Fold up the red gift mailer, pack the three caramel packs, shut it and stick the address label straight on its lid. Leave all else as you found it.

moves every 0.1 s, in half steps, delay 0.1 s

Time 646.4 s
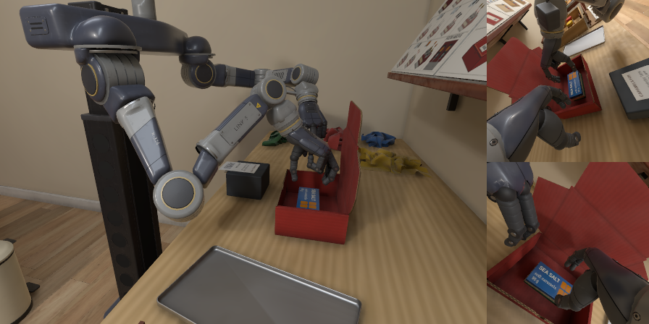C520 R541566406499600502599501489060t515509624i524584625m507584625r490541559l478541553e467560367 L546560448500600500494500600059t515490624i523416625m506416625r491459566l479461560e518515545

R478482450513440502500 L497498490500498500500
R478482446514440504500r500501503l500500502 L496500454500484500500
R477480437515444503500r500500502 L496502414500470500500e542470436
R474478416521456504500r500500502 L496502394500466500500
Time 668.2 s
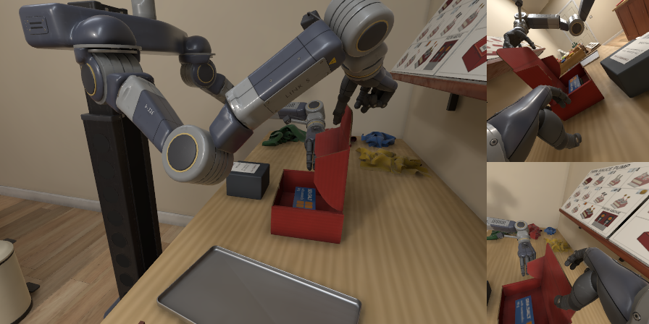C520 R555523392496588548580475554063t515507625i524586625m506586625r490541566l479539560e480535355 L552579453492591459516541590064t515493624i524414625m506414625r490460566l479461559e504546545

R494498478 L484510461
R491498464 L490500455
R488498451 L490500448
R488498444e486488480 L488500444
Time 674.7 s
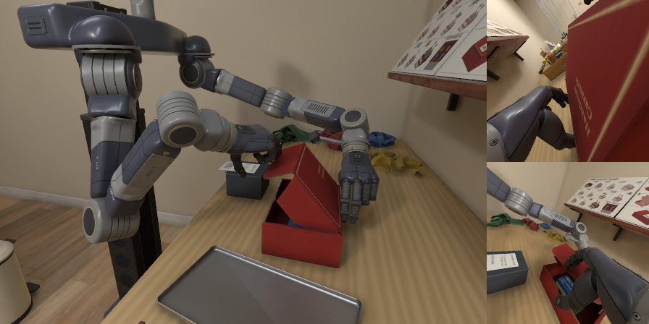C520 R509550392519585548584460537063t515507625i524585625m506586625r490541566l479539560e430574371 L558579386494597475523526594063t515492624i525415626m507414625r490460566l479461559e526530484

R580454511524494509500 Li499500499
R552468509515496505500
R517486506
R500496504502500499500 Li500499500
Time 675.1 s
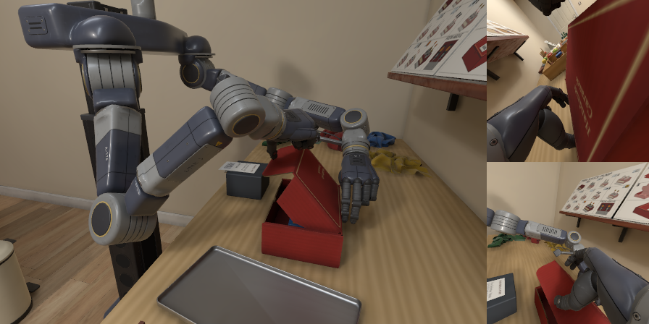C520 R525541394510578562585461536063t515507625i524585625m506586625r490541566l479539560e443565358 L558580386494597475523526594063t515492624i524416625m507414625r490460566l479461559e526530484

Li500499501
hold
hold
R499500503 L499498503
R499500503 L500498504
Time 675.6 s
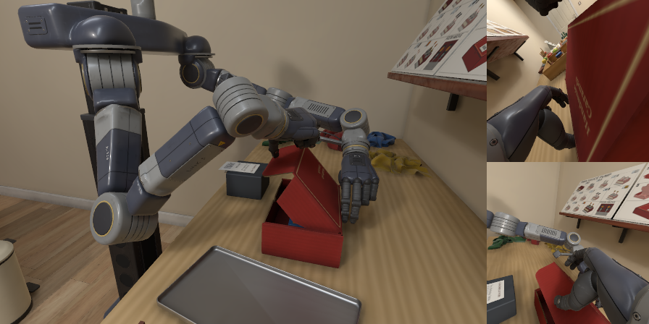C520 R525541394510578562585461535063t515507625i524585625m506586625r490541566l479539560e443565358 L558579386494597475523526594063t515492624i524414626m507414625r490460566l479461559e526530484

hold
hold
hold
R501512502500502504500 L497498502500502500500
R504526502502504508500
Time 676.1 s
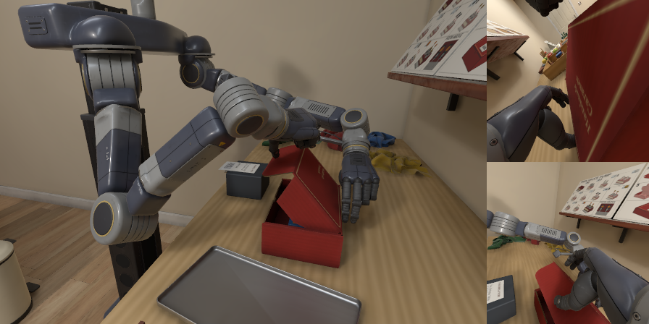C520 R525541394510578562585461536063t515507625i524585625m506586625r490541566l479539560e443565358 L559579386494597475523526594063t515492624i524414626m507414625r490460566l479461559e526530484

R507532500 L495498503
R511532498 L495498503
R513530499498500497500t499501499
R512528497497500490500
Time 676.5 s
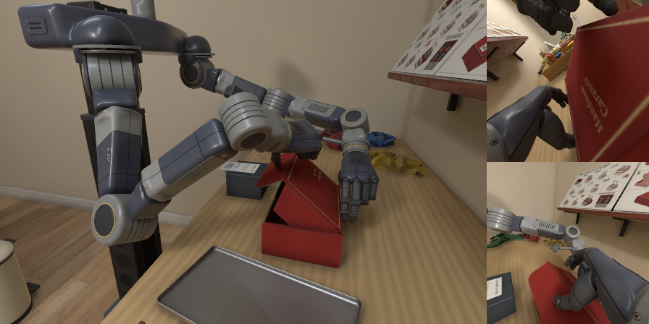C520 R527548394508577563587463534064t516507625i524585625m506586625r490541566l479539560e442567361 L558579386493597475524526594063t515492624i523414626m507414625r490460566l479461559e526530484

R504524500494500482500e482514517
R498520501492500475500t495504500 L497500502500502500500
R495520503490500471500t493505500
R495522503490500471500 Li502500499
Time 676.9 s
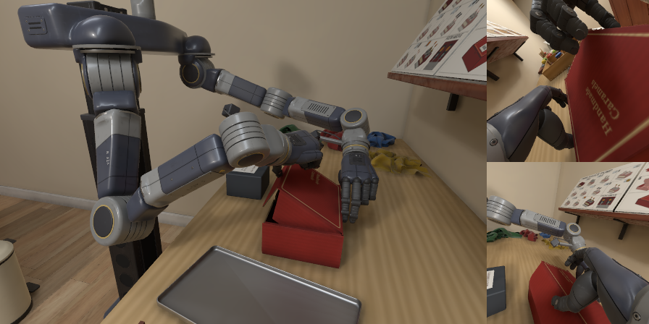C520 R528553394517578560582455535066t520504624i524585625m506586625r490541566l479539560e438571365 L558579386493597475524526594063t515492624i523414626m507414625r490460566l479461559e526530484

R498526501493500481500t490507500
R502530499t489508500
R502532499t487508500 Li503500500
R500530500t486509500
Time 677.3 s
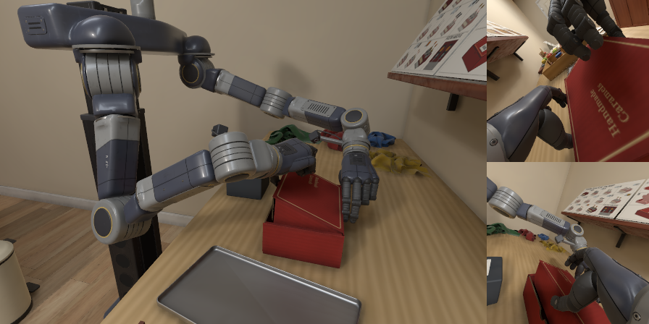C520 R527559394527578557576446537067t521504624i524585625m506586625r490541566l479539560e434575373 L559579386494597475524526594063t514492624i522414625m507414625r490460566l479461559e526530484

R496526500t485510500 Lt501500501
R489524502t484511499 Li504500501
R480516505t485511499
R473508509t486510499
